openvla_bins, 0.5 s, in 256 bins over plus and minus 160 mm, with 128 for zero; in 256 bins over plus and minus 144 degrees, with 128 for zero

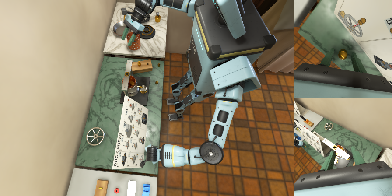R -119 -334 781, -50 69 52, -65 -70 30, 50. L 33 396 946, 1 38 93, -50 -80 33, 54. Base. Camera 1801, 0 -37 -93

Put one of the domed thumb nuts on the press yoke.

128 128 128 128 128 128 116 128 128 129 128 128 128 118 128 128 128
